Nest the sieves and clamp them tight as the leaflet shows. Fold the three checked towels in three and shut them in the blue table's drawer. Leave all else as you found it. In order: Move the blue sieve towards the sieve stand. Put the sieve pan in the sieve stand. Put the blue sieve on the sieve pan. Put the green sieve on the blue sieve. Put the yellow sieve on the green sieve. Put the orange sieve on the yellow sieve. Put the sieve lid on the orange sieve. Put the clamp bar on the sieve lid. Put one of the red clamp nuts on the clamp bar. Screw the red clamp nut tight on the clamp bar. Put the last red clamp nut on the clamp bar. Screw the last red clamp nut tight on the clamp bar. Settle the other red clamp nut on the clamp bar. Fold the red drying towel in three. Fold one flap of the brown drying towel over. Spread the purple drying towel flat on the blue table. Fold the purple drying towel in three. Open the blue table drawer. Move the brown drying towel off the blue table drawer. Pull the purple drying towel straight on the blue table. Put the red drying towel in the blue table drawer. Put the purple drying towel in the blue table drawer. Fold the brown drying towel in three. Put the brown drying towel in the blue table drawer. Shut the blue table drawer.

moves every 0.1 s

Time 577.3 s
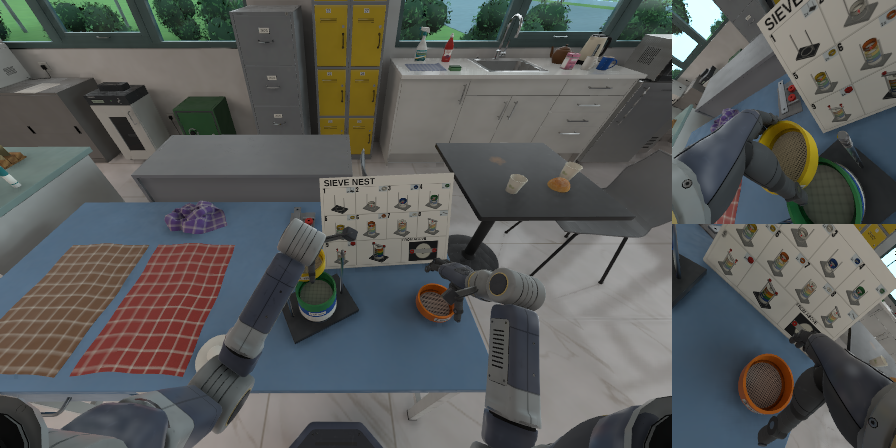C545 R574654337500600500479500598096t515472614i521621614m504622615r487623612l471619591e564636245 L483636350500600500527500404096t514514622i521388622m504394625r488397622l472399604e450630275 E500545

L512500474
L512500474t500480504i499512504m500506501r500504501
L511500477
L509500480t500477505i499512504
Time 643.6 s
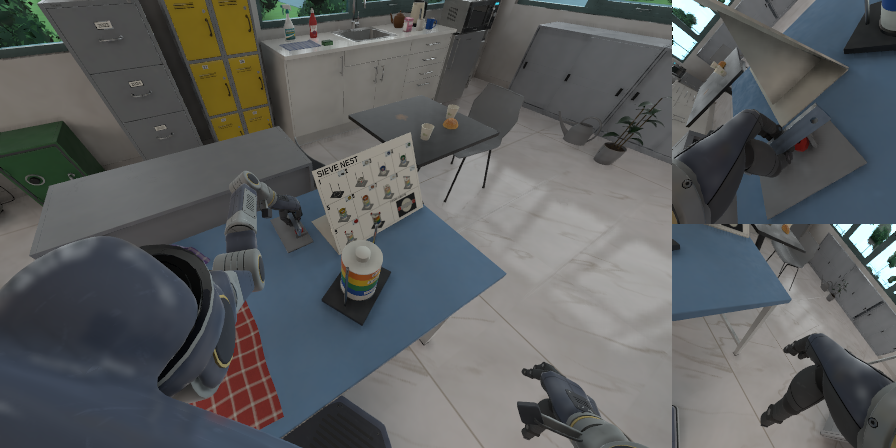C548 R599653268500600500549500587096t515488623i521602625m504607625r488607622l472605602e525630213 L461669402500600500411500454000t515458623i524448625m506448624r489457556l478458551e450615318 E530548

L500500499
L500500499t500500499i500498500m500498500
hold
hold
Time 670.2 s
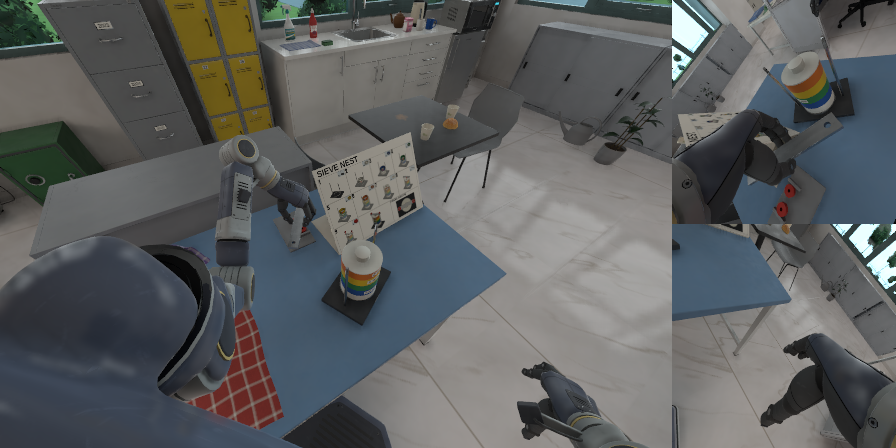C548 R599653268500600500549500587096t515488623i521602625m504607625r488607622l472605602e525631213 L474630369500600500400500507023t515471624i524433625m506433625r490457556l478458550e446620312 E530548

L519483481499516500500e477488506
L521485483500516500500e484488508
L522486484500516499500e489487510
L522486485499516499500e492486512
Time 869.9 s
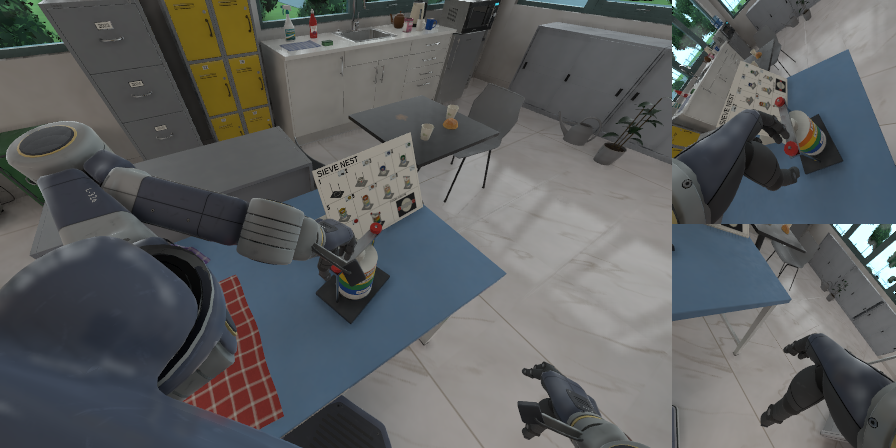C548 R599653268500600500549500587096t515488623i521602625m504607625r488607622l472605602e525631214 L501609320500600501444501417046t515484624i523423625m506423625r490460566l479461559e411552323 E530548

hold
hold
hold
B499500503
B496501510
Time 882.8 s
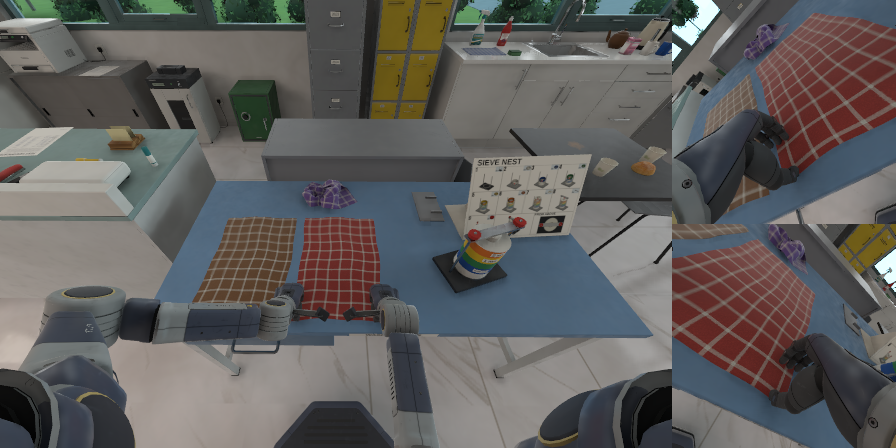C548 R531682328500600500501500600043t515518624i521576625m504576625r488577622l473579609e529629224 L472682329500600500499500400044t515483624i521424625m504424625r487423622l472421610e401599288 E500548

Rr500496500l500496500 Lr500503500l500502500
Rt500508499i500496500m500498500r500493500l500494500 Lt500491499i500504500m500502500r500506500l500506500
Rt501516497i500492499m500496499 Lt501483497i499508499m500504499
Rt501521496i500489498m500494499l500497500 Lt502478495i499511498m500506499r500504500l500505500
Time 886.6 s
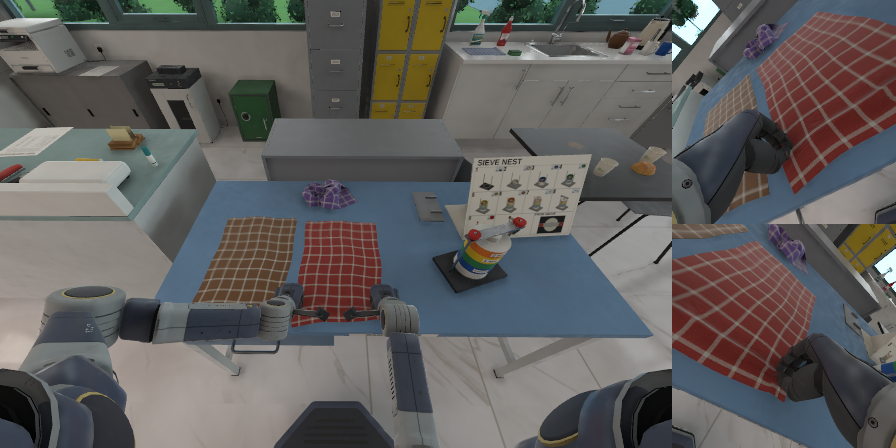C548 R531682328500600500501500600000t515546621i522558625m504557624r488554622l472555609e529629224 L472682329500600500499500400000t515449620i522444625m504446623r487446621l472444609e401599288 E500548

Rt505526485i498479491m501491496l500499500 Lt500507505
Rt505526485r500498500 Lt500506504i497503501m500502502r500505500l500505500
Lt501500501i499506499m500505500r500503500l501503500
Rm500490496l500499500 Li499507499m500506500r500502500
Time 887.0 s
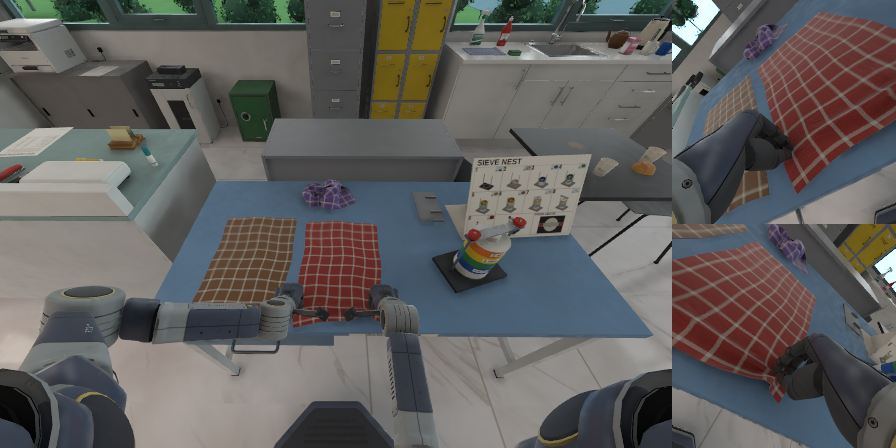C548 R531682328500600500501500600000t515548620i526554625m505557624r488552622l472554609e529629224 L473682329500600500499500400000t514454624i522446626m504449626r487452622l472450609e401599288 E500548

Lt502494498i499507498m501502499
Lt503478491i498515494m501506497
Rt505525485 L500500499t505464481i497521490m501509494
R501500499 Lt507462478i497522489m501510494
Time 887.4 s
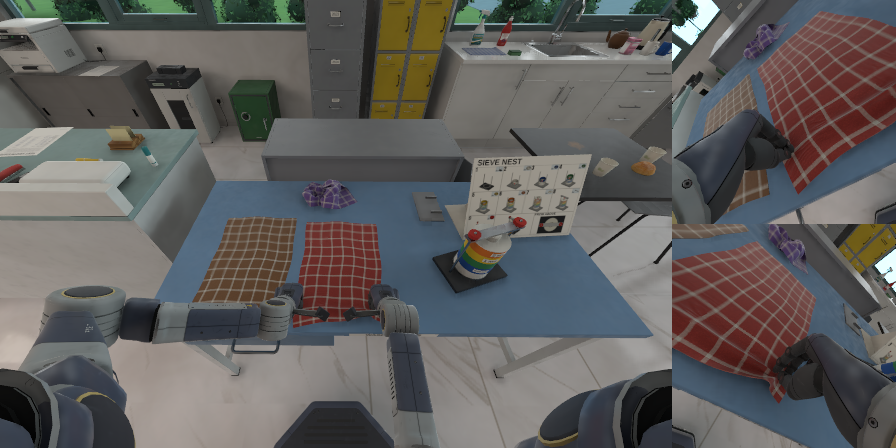C548 R531682328500600500501500600000t515548620i526554624m504557624r488552622l472553609e529629224 L472682328500600500499500400000t513452624i522450626m504451625r487453622l473451609e401599288 E500548

L501499500
Lt506466480
Rr500499500
Lm498512494
Lt505466480
hold
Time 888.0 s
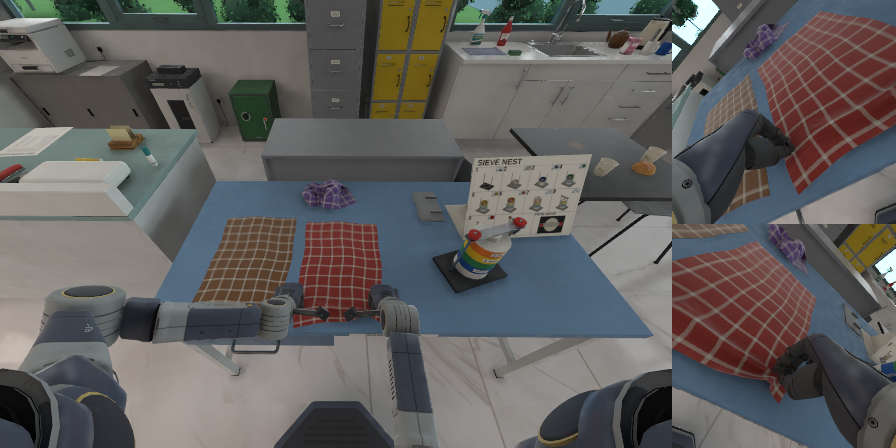C548 R531682328500600500501500600000t515549620i526553624m504557624r488551622l472553609e529629224 L473682329500600500499500400000t516450623i523448626m508449626r487453622l473451609e401599288 E500548

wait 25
L500499499t504469482i496522489m497511494
L500497499t504470483i496522490
L501496499t505469482i496521490m499512494
L501496498501500500500t506479489i498515493m502507496r500498500l499498500
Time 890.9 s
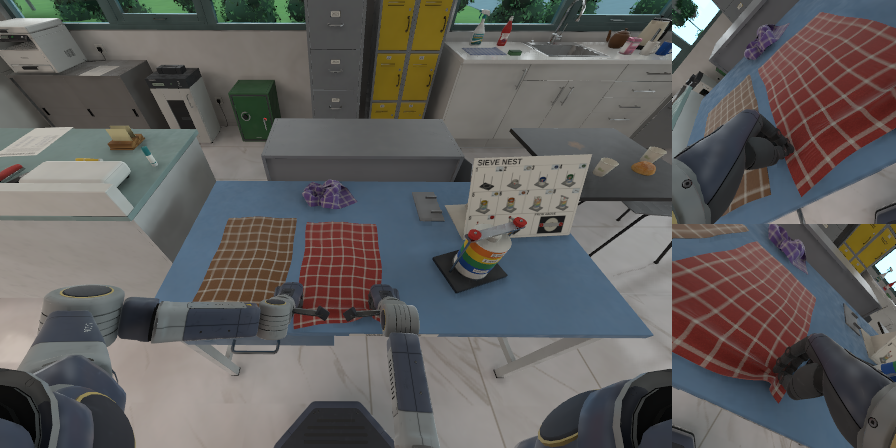C548 R531682328500600500501500600000t515549620i525553624m504557624r488551622l472553609e529629224 L472681328500600500499500400000t512448623i521450626m502450625r487453622l473451609e401598288 E500548

L502497498t504495497i499506497m503502498r500497500l500497500
L502498497t503515502i500492500m502491501r501493499l499491500
L503499497t502512501i502496500m501497500r500495500l500495500
L502499497501500500500t501520502i501489501m499491501r500492500l500489500
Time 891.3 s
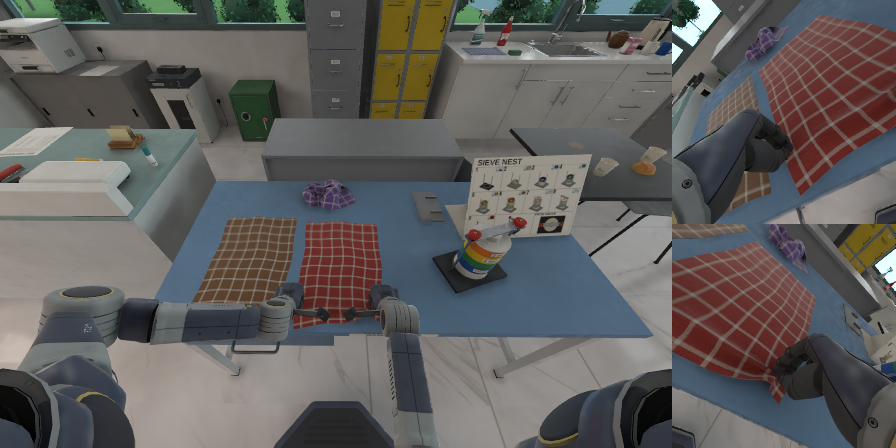C548 R531682328500600500501500600000t515549620i525553624m504557624r488551622l472553609e529629224 L473680328500600501499501400000t513454622i522445625m504445625r488447621l472444609e401599288 E500548

L502499496t501511501i501496501m500497500r500495501l500496500
L502500496501500500500t500511500i500491500m500491500r500491500l500491500
L503500497t500504500i499497500m501496500r500494500l500496500
L503499497501500500500t500508501i499492500m500492500r500491500l501492500
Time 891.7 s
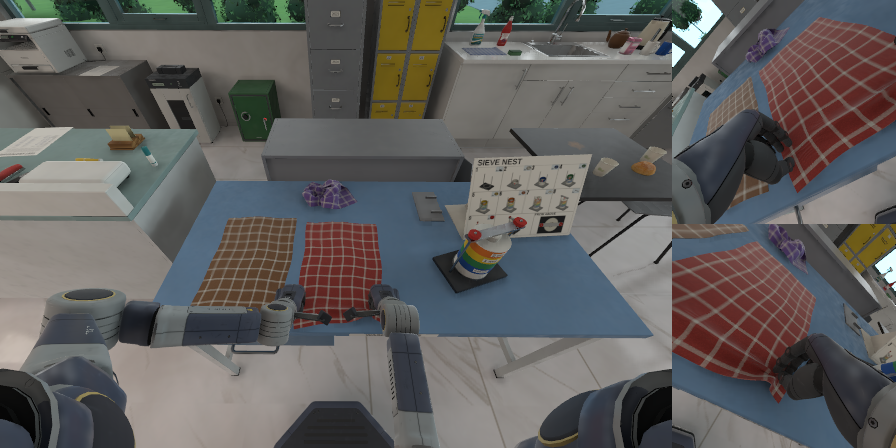C548 R531682328500600500501500600000t515549620i525553624m504557624r488551622l472553609e529629224 L474680327500600502499502400017t514469623i522437626m504437626r488438621l472435609e402600287 E500548

L503499496501500500500t501504501i499497500m500496500r500495500l501496500
L502500496501500500500t501507500i499494499m500493499r500493500l500493500
L502500497501500500500t501502500i500498499m500498499r500498500l500498500
L503500497501500500500t500506500i500493500m500494500r500494500l500494500
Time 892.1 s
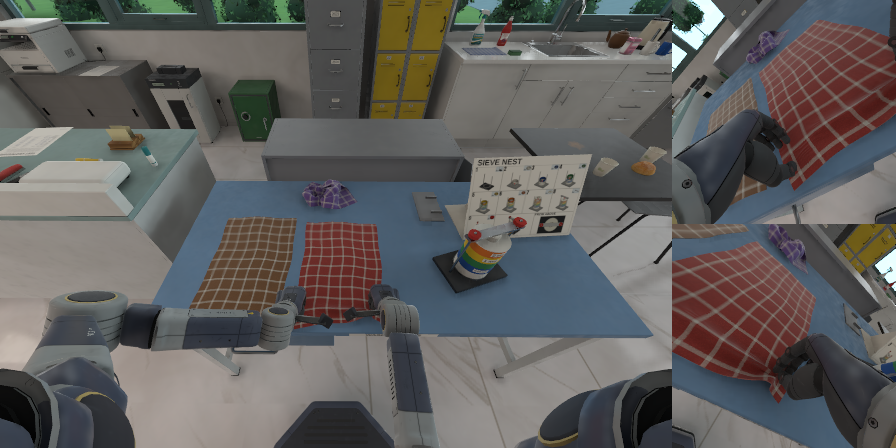C548 R531682328500600500501500600000t515549620i525553624m504557624r488551622l472553609e529629224 L475680326500600504499504400030t515475624i521431625m504431625r487430621l472428609e402601287 E500548

L503500497t500504500i500496500m500496500r500496500l500496500
L502499497501500500500t500506500i500494500m500494500r500494500l500494500
L501499497i500497500m500497500r500497500l500497500
L501500498i500497500m500497500r500497500l500497500
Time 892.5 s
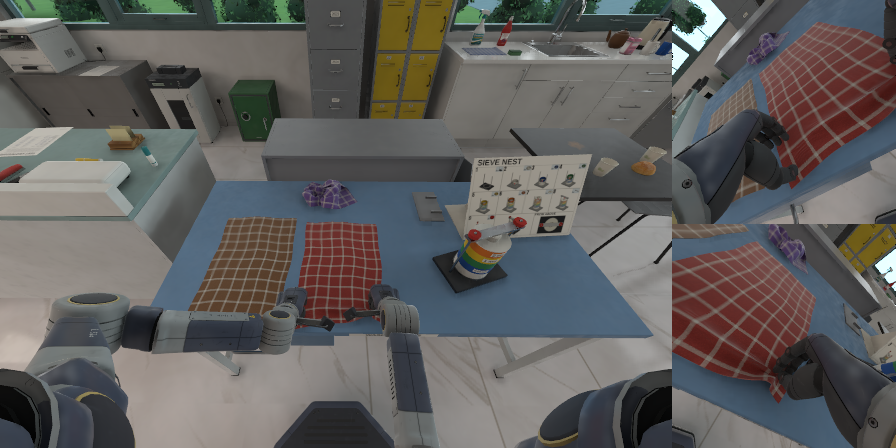C548 R531682328500600500501500600000t515549620i525553624m504557624r488551622l472553609e529629224 L476680325500600505499505400041t515481624i521425625m504425625r487424621l472422609e402602286 E500548

L501501498i500499500
L501501499
L501501499
L501502499
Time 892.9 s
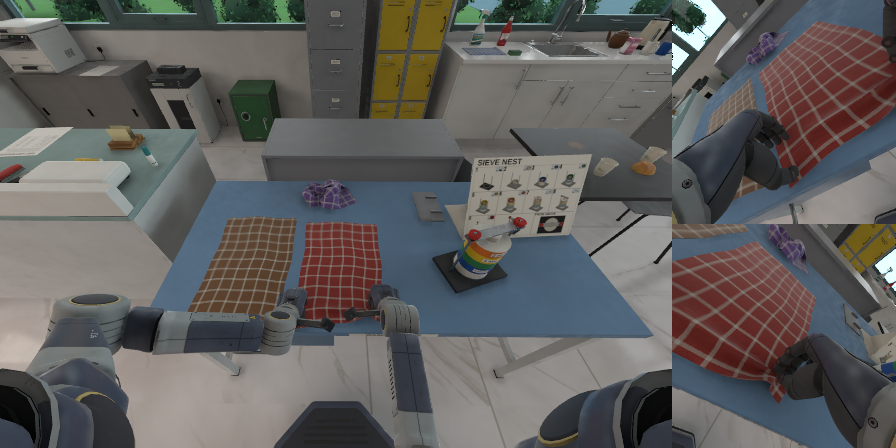C548 R531682328500600500501500600000t515549620i525553624m504557624r488551622l472553609e529629224 L476681324500600505499505400044t515482624i521424625m504423625r487423621l472421609e402602286 E500548

L501503499
L500503499
L500503499
hold
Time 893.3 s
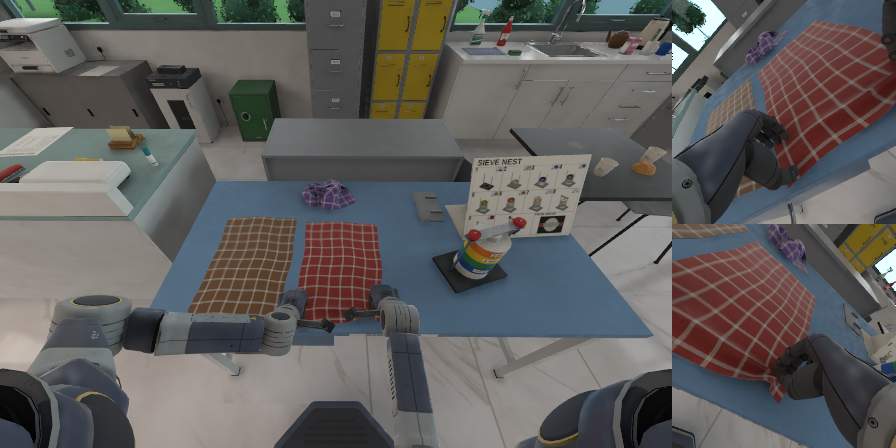C548 R531682328500600500501500600000t515549620i525553624m504557625r488551622l472553609e529629224 L476682324501600505499505400043t514482624i521424625m504423625r487423621l472421609e403603286 E500548

L500503500t501501500
Lt501502501
hold
hold
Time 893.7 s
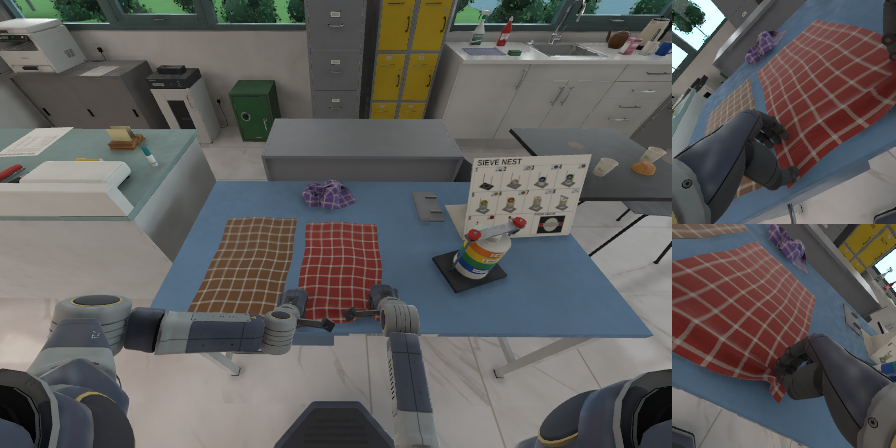C548 R531682328500600500501500600000t515549620i525553624m504557625r488551622l472553609e529629224 L476682325501600504499504400044t514482624i521424625m504423625r487423621l472421609e403602286 E500548

Lt501498500i500502500r500506500l500506500
Lt501490499i500506500m500502500
L500503499t501497500i500502500m500501500
Lt501488498i500505499m501504499r500502500l500502500
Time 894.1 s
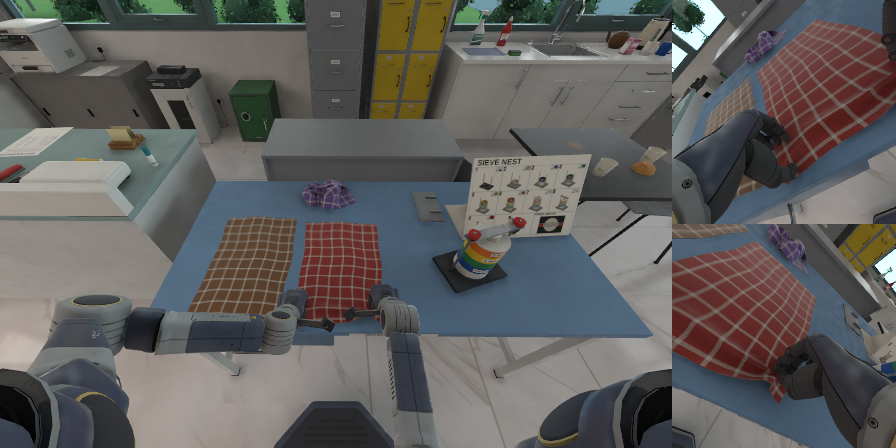C548 R531682328500600500501500600000t515549620i525553624m504557625r488551622l472553609e529629224 L476682325501600504499504400037t514478624i521428625m504425625r487429621l472427609e403602286 E500548

Lt501501500i500501500m501500500
Lt501494499i500505499m500501500r500503500l500503500
Lt500503501i500499500m500502501r500499500l500499500
Lt501499500i500501500m500501500r500502500l500502500
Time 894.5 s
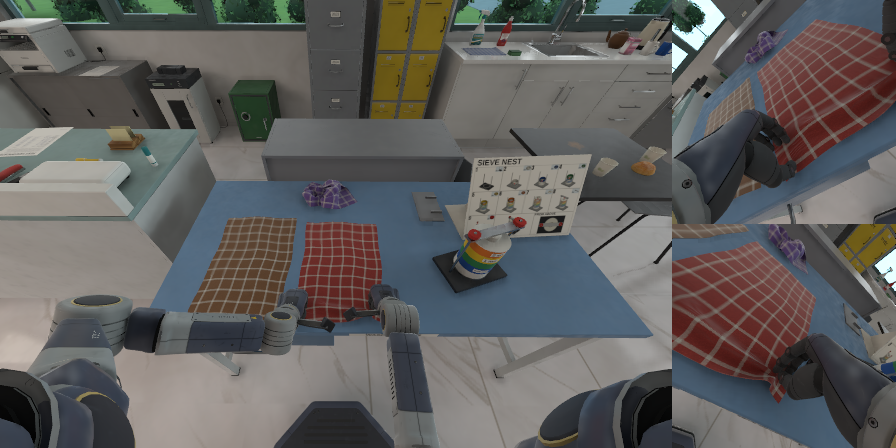C548 R531682328500600500501500600000t515549620i525553624m504557625r488551622l472553609e529629224 L476682325501600504499504400031t515474623i521430625m504427625r487430621l472428609e403603286 E500548

Lt501494500i500503500m500501500
Lt501491498i500506499m500502499
Lt502484496i499509498m500505499r500502500l500502500
Lt502484496i499509498m500506499r500503500l500503500
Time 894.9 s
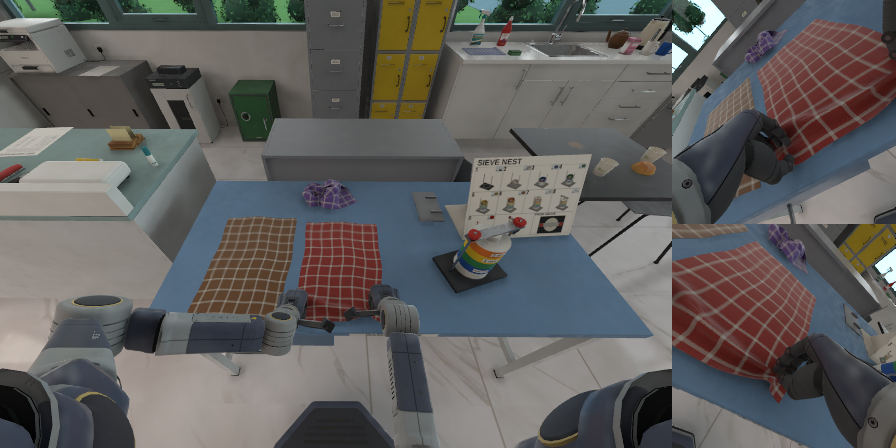C548 R531682328500600500501500600000t515549620i525553624m504557624r488551622l472553609e529629224 L476683325501600504499504400013t516462621i521438623m504430624r487433621l472431609e403603286 E500548

Lt501491498i500505499r500503500
Lt500500501i500501500r500504500l501504500
Lt499504502i500500501m500501501
Lt499506502i500498501r500501500l500501500
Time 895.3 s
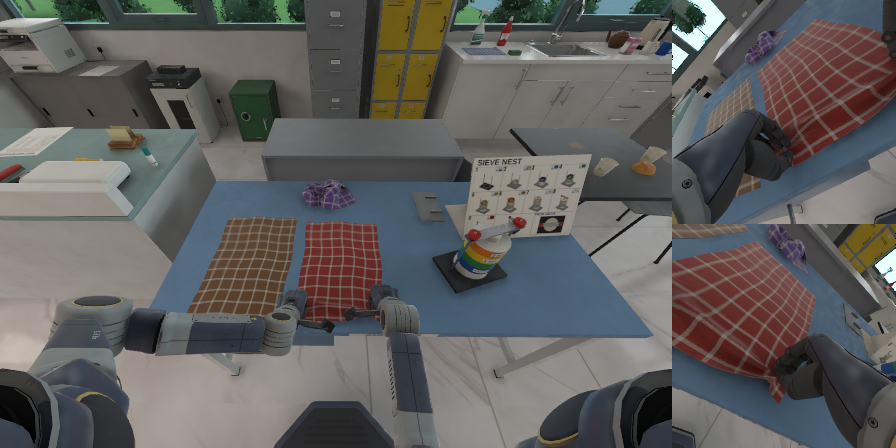C548 R531682328500600500501500600000t515549620i525553624m504557625r488551622l472553609e529629224 L476683325501600505499505400007t517459621i520440624m504433624r488437621l473435609e403603286 E500548

Lt498512504i501496502m500501501r500499500l500499500
Lt499506503i500497501m500499501r500502500l500502500
Lt500498500i500502500m500501500
Lt500493498i500506498m500502499r500503500l500503500
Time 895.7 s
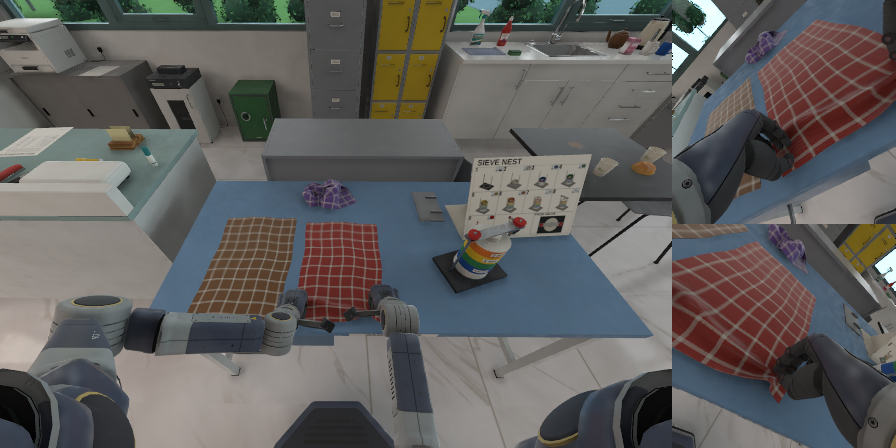C548 R531682328500600500501500600000t515549620i525553624m504557625r488551622l472553609e529629224 L476682325501600505499505400012t516463623i521438625m504434625r488438621l473436609e403603286 E500548

Lt500496499i500504499l500502500
Lt501494498i500504499m500502499
Lt501491497i500504499m500503500r500501500
Lt502483493i499509497m500506499
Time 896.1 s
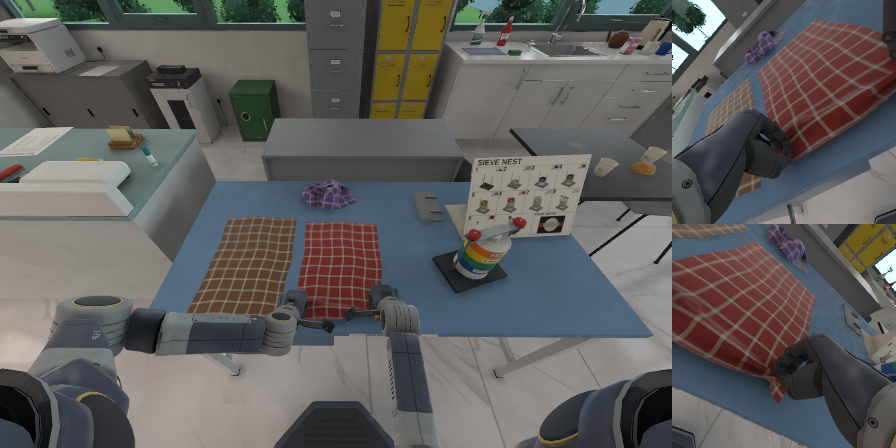C548 R531682328500600500501500600000t515549620i525553624m504557624r488551622l472553609e529629224 L476683325501600505499505400001t516456621i521443623m504436624r488440621l472438609e403603286 E500548

Lt502480490i499512496m500507498r500501500l500501500
Lt503479488i499514494m500508497r500502500l500502500
Lt504480488i500516493m500506498r500503500l500503500
Lt504480489i500517493m500506498
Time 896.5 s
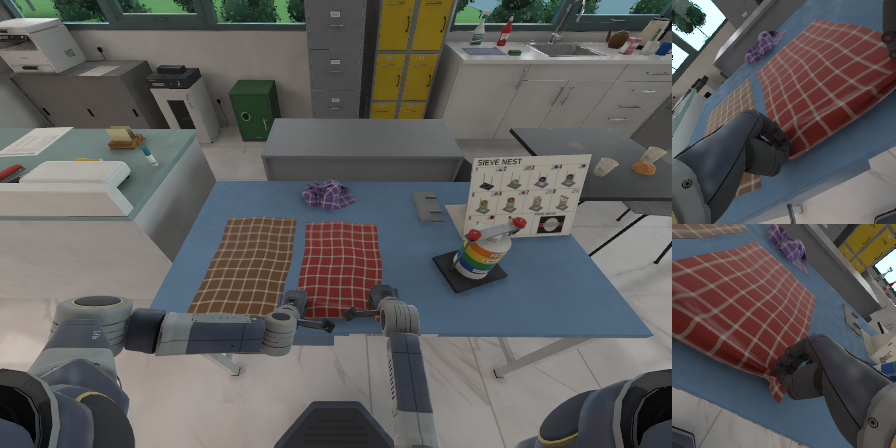C548 R531682328500600500501500600000t515549620i525553624m504557625r488551622l472553609e529629224 L476683325501600505499505400000t516448618i522444624m504441623r488443622l472441609e403603286 E500548

Lr500502500l500502500
Lt504481489i497517493m501506498r500502500l500502500
Lt504481489i497518493m501506498
Li498519492m500507498
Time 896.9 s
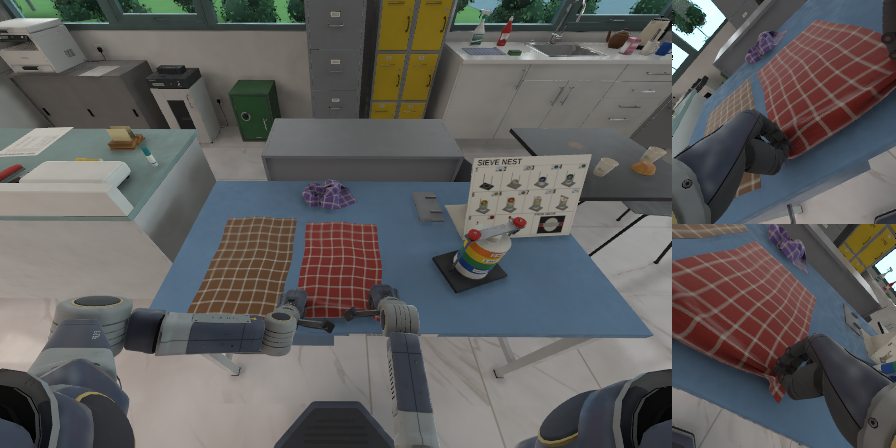C548 R531682328500600500501500600000t515549620i526553624m504557625r488551622l472553609e529629224 L476683325501600505499505400000t515448618i520443625m504442624r488445622l472443609e403603286 E500548

Lt504480488r500501500l500501500
Li501521491r500501500
Lm502507497r500501500l500501500
Lt505479488r500501500l500501500
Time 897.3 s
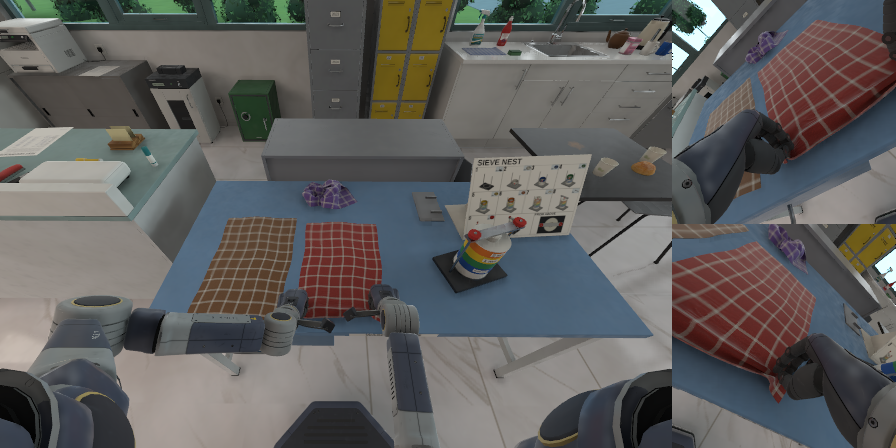C548 R531682328500600500501500600000t515549620i526553624m504557625r488551622l472553609e529629224 L476682325501600505499505400000t515446618i524446625m504444624r488446622l472444609e403603286 E500548

Lr500502500l500502500
Lm500507497
Li495516493m500508497
Lt504481488
hold
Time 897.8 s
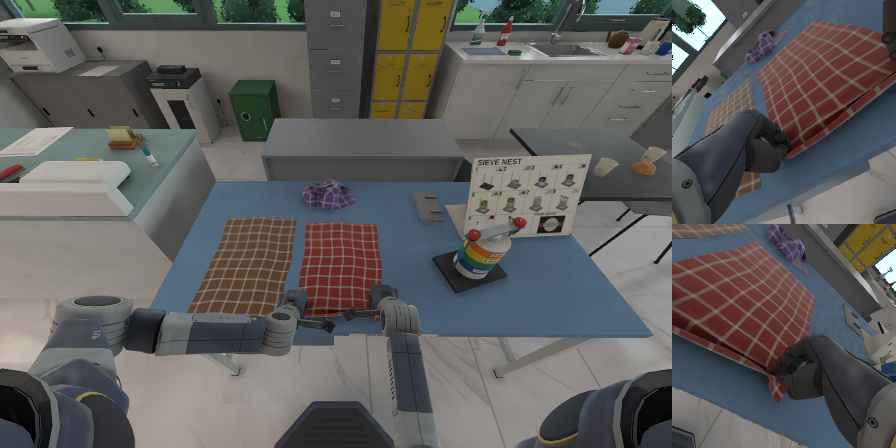C548 R531682328500600500501500600000t515549620i526553624m504557625r488551622l472553609e529629224 L476683325501600505499505400000t513445618i520447624m503443624r488448621l472446609e403603286 E500548

Li499518492
Li500518491
Lt506480488
Lr500501500
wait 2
R500499499 L500499499m502508497l500501500
R500497498 L500498499
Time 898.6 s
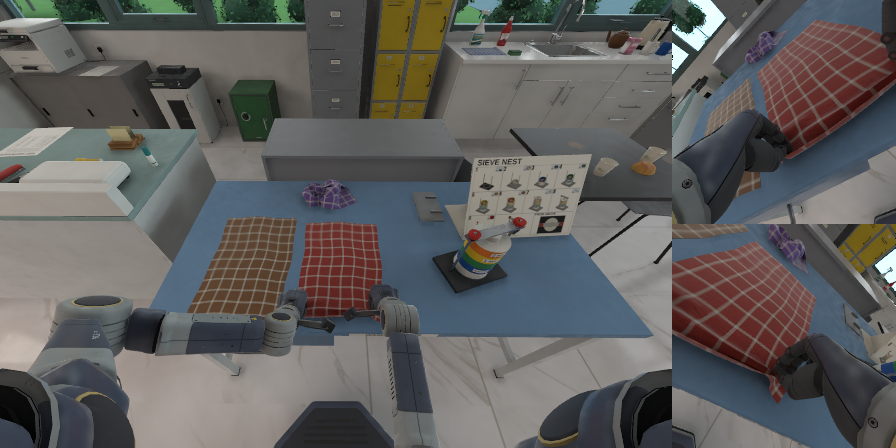C548 R531682328500600500501500600000t515549620i526553624m504557625r488551622l472553609e529629224 L476682324501600505499505400000t513445618i520448624m503443624r488449621l472446609e403603286 E500548

R501494497 L499495498e499495504
R501492496i494483492l501499500 L499492498499500500500e499494504
R501491495 L500490497498500500500t507480487
R501490495 L500489497
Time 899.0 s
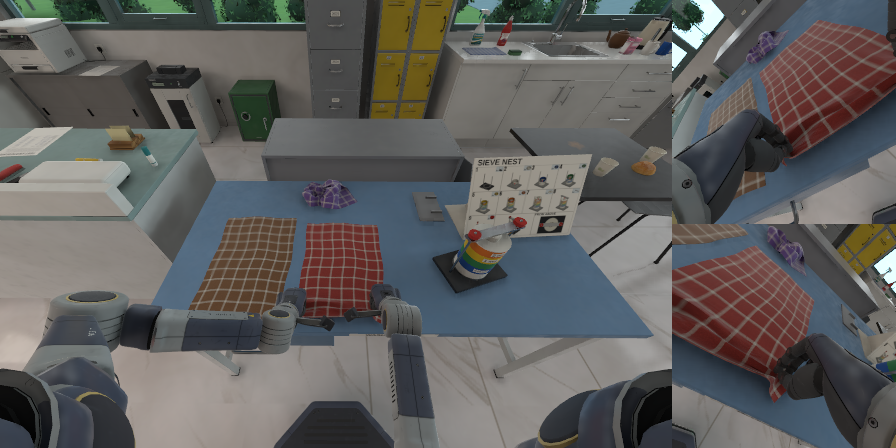C548 R531679326500600500501500600000t514549620i524554625m504557625r488551622l473553609e528628223 L475679324501600503499503400000t513445618i520448624m503443624r488449621l472447609e402601287 E500548

R501489495m501489496 L500489497499500501500
R501488495 L500489498498500501500
R501490495t506525485i496482491 L501489498
R501492496m500489495 L500491498499500500500
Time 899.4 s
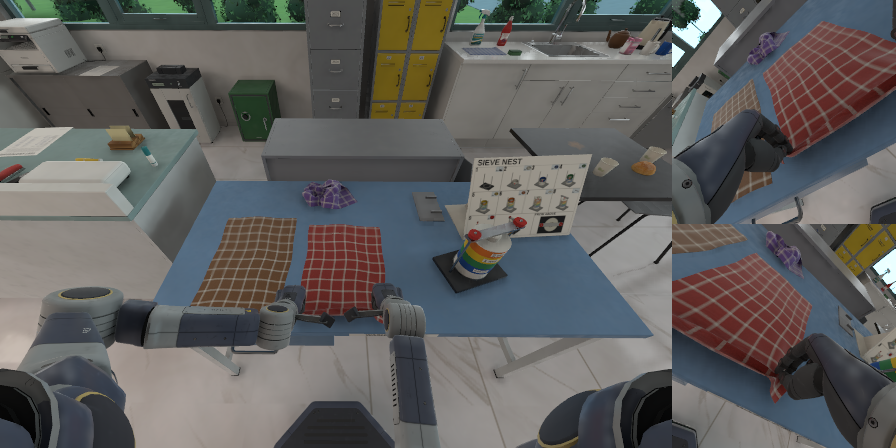C548 R531675325500600500501500600000t513549620i522554625m505557625r488551622l473552609e527627221 L475675323500600501499501400000t513445618i520448624m503443624r488449621l472447609e401599287 E500548

R501494497i497481491 L500494498
R501496497 L499496499
Rr499499500 L500498499
R501499499l500499500
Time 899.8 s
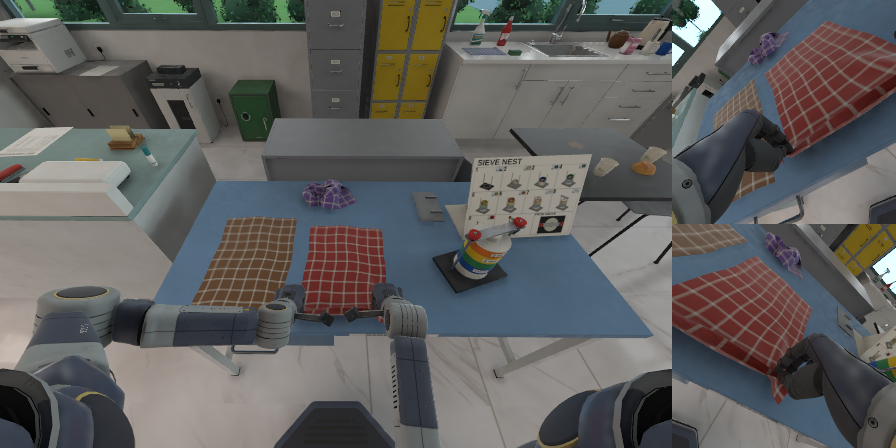C548 R531673324500600500501500600000t512550620i523553625m503557626r488550622l473552609e527627221 L475673323500600500499500400000t513445618i520448624m503443624r488449621l472447609e400598287 E500548

Rt507525486r500499500
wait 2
Rt507525485m501487493
hold
Re508503499
Re517506499
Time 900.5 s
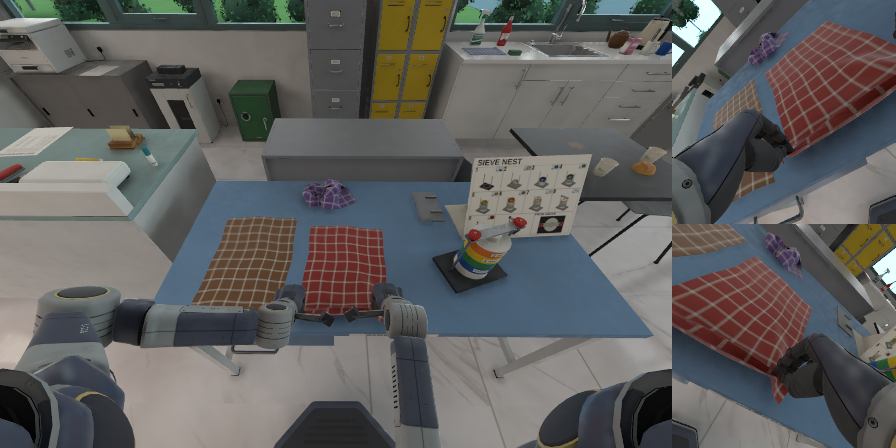C548 R532673324500600500501500600000t512551620i524553625m503558626r488550622l473551609e528627220 L475673323500600500499500400000t513445618i520448624m503443624r488449621l472447609e400598287 E500548

Re521507500
Re521507500
Re520506501
R501499498e514504500 L500499498
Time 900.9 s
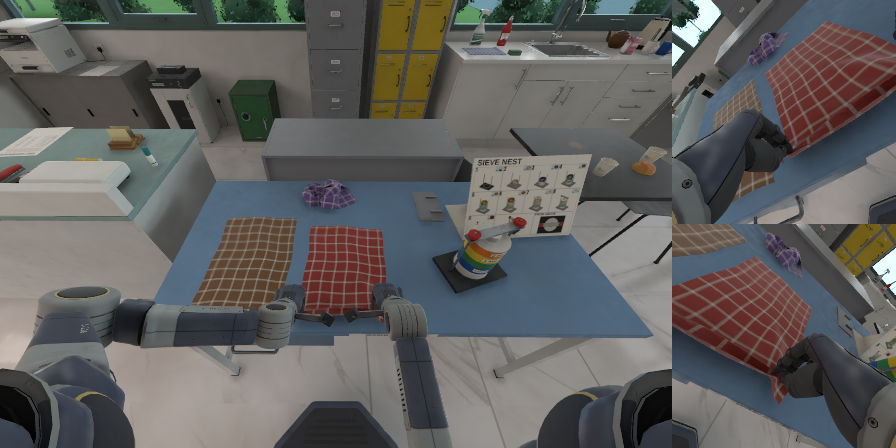C548 R531673324500600500501500600000t512551620i524553625m503558626r488550622l473551609e537630220 L475673323500600500499500400000t513445618i520448624m503443624r488449621l472447609e400598287 E500548

R501499497e508502499 L500499497
R501499495e502499496 L500498493
R500498492e497497493 L500498490
R500497489 L500498487
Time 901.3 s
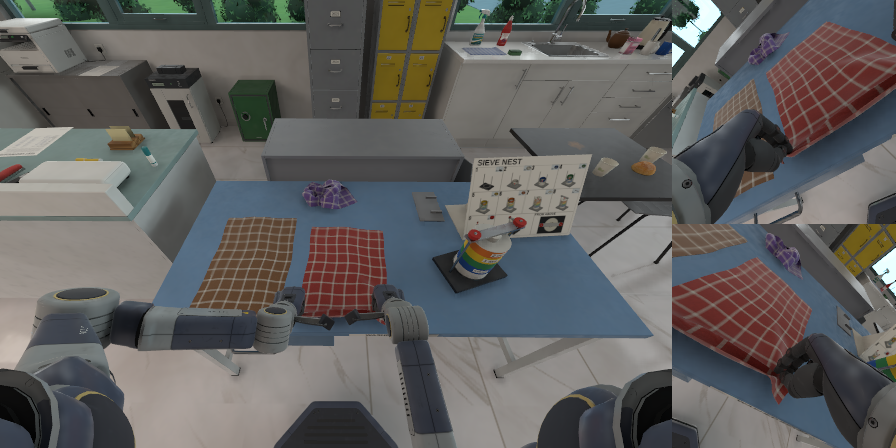C548 R532673322500600500501500600000t512551620i524553625m503558626r488550622l473551609e538630218 L475673321500600500499500400000t513445618i520448624m503443624r488449621l472447609e400598286 E500548

R500497488 L500497485e499500499
R501497488 L500496485
R501497488e499495488 L500497485
R500496487e502495488 L500497485
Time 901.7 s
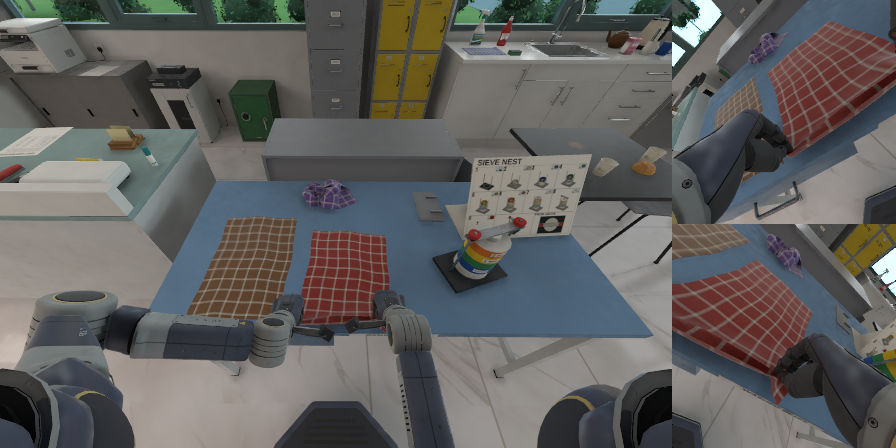C548 R531671318500600500501500600000t512551620i524553625m503558626r488550622l473551609e536627214 L475672315500600501499501400000t513445618i520448624m503443624r488449621l472447609e399599285 E500548

R501496487e502495488 L500497484
R501497488e502495489 L500497484
R501497488e503495489 L500497485
R501497488e502495489 L500497486
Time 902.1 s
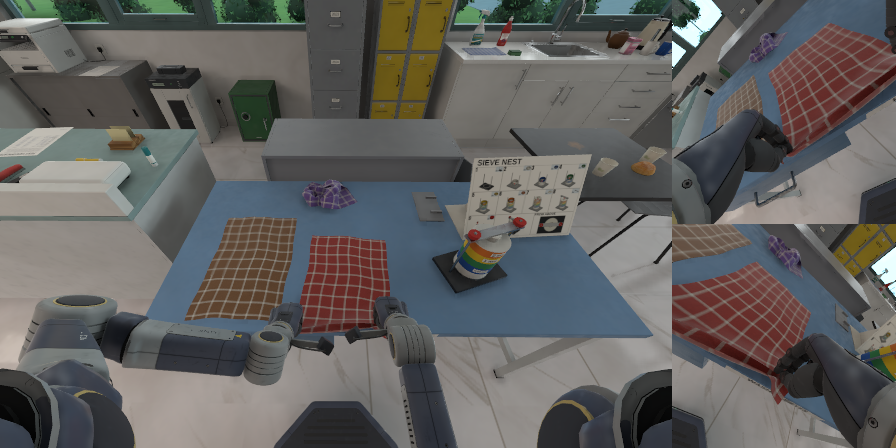C548 R531670312500600500501500600000t512551620i524553625m503558626r488550622l473551609e537625208 L475670308500600501499501400000t513445618i520448624m503443624r488449621l472447609e399600284 E500548

R501498490 L500497487
R500498493 L500498490
R500499495 L500499493
R501499497
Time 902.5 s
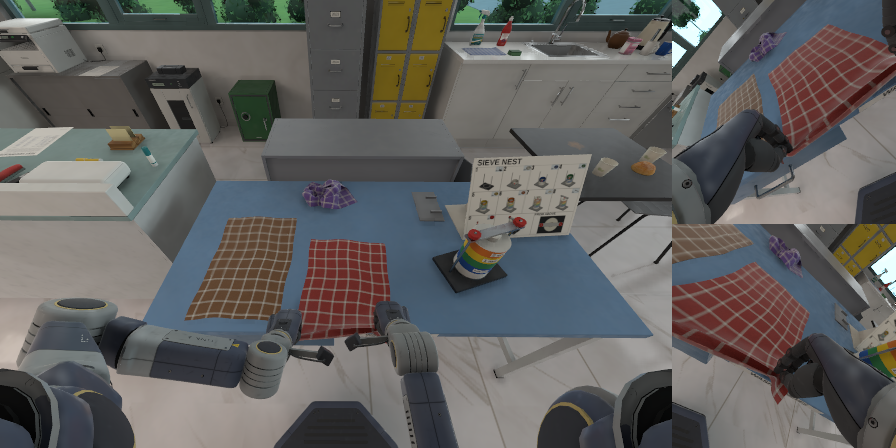C548 R531669309500600500501500600000t512551620i524553625m503558626r488550622l473551609e536623205 L475670304500600500499500400000t513445618i520448624m503443624r488449621l472447609e399600283 E500548

hold
hold
hold
R501500500 L501498501499500500500
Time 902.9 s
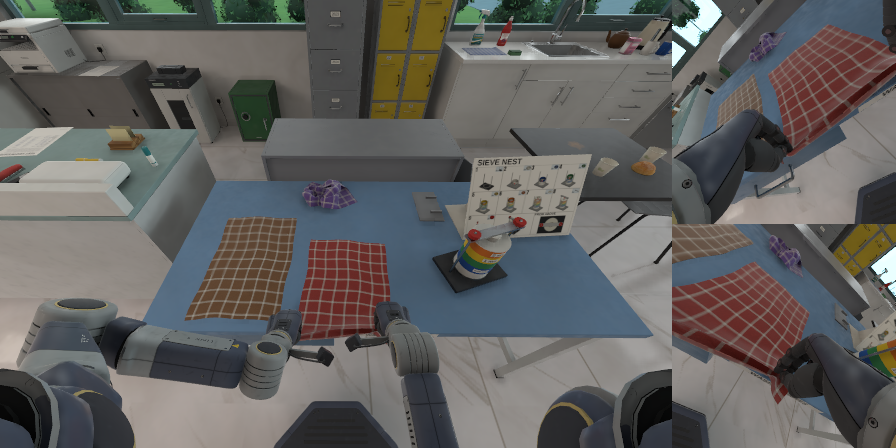C548 R531669309500600500501500600000t512551620i524553625m503558626r488550622l473551609e536623205 L475670304500600500499500400000t513445618i520448624m503443624r488449621l472447609e399600283 E500548

R501500501 L501497504
R502499505498500500500 L501496509498500501500
R503499507497500500500 L502495514497500501500
R504499509497501500500 L502493517497501500500
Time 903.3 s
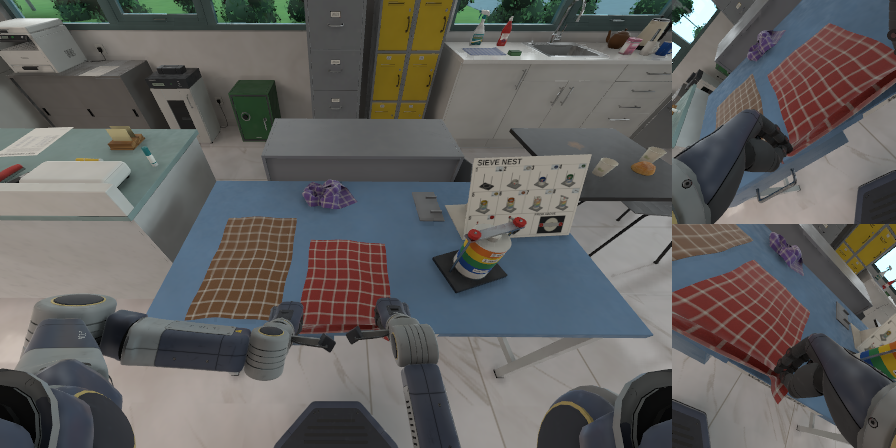C548 R532669311500600497501503600000t512551620i524553625m503558626r488550622l473551609e537625209 L476668309499600496499496400000t513445618i520448624m503443624r488449621l472447609e399599285 E500548

R505499510496501500500 L502493519497501500500e500490509
R505498511496501500500 L503493520496500500500e502490511
R505499511496501500500 L503493521496500500500
R505500511496500501500 L502494521496501500500
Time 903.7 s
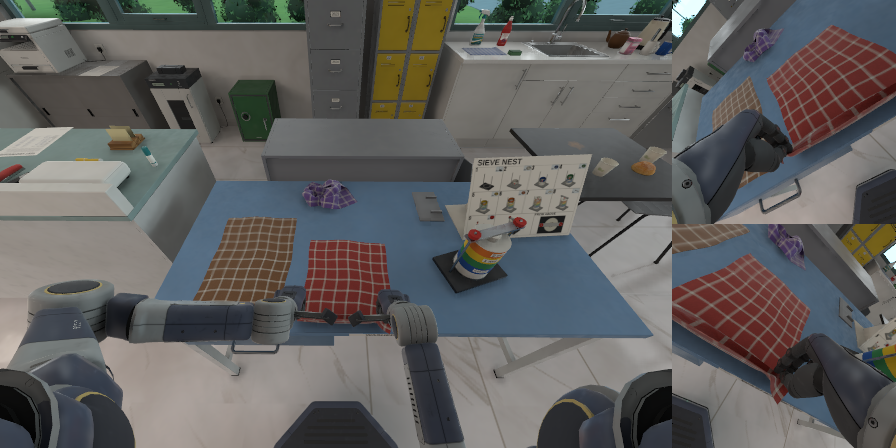C548 R534669316500600491503509600000t512551620i524553625m503558626r488550622l473551609e541630218 L477665317500600490498490400000t513445618i520448624m503443624r488449621l472447609e399595288 E500548

R505500512495500501500 L502496521495501501500
R505500512495501500500 L502498522495501501500
R506500513494501500500 L502500523495501500500
R505502513494501500500 L502501522495500500500e507492512
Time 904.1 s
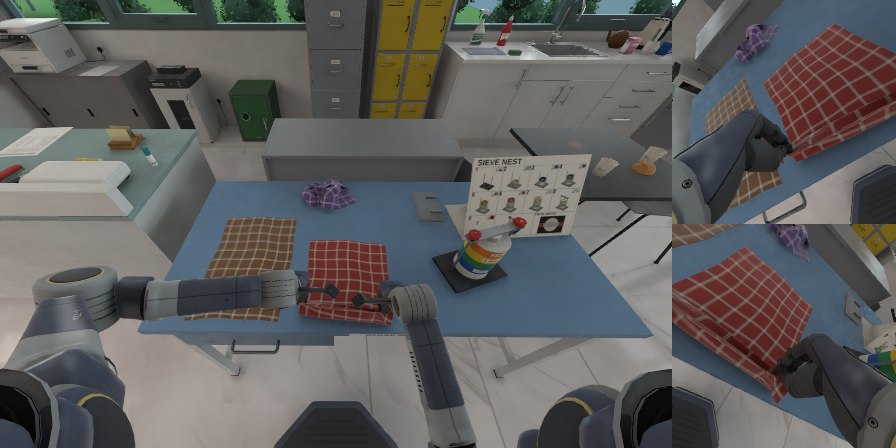C548 R535669322499598482504518598000t512551620i524553625m503558626r488550622l473551609e548634229 L478664327500598482496482402000t513445618i520448624m503443624r488449621l472447609e401593292 E500548

R506502513494501500500 L502502521494500501500
R506503512494501500500 L501503521494501501500i499517492m502509496
R506504511494501500500 L501505521495501501500
R504505511494500500500 L500508519495500501500
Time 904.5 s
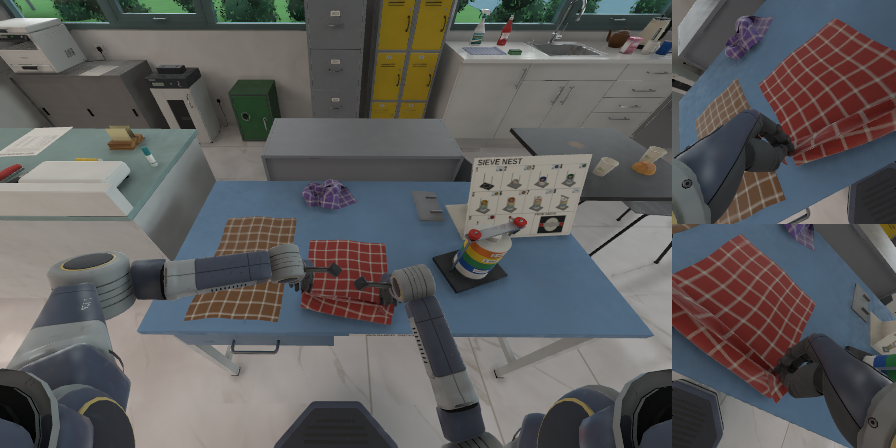C548 R537670327499596473505527596000t512551620i524553625m503558626r488550622l473551609e557636242 L480666335498596474495473404000t515445619i524449624m504443625r488449621l472447609e406590297 E500548

R503505511494500500500 L500509518495500501500
R503506510494501500500 L500511517495500501500e512499509
R503507510495501501500 L500512516494501501500e513499509
R503507509495501501500 L499511515495501501500e512501507
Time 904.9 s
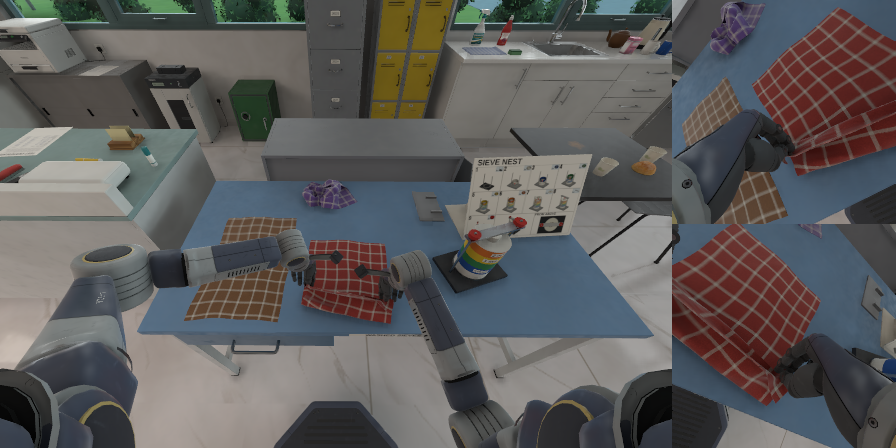C548 R538673331498594466505534594000t512551620i524553625m503558626r488550622l473551609e563635252 L480670341498594466494466406000t515445619i524449624m504443624r488449621l472447609e411590301 E500548

R503507508495500500500 L499511513496500501500e512503506
R503507506496500500500 L499512511496500501500e511503505
R502507505497500500500 L498512509497500501500e510503504
R502507504497500500500 L497511507498500501500
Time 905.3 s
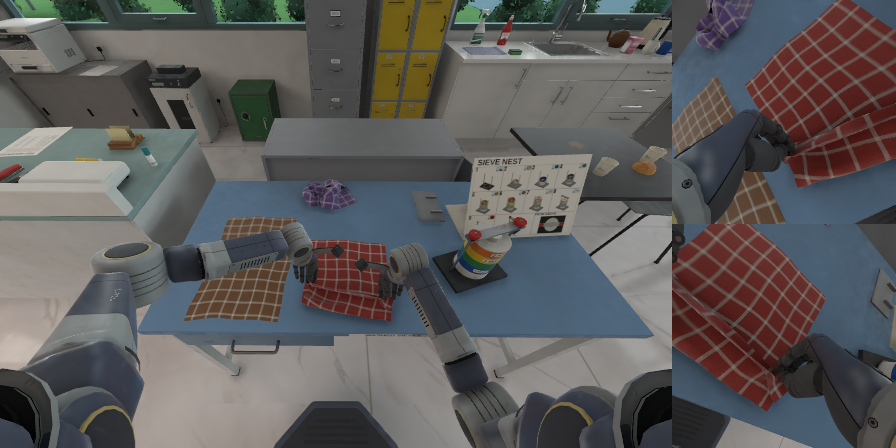C548 R538676334497592460506540591000t512551620i524553625m503558626r488550622l473551609e566633258 L481676346498591460494459409000t515445619i524449624m504443624r488449621l472447609e416592303 E500548

R502506503498500500500 L497509506498500501500
R502504501499500500500 L497507504
R501502500499500500500 L496504503
L496502501
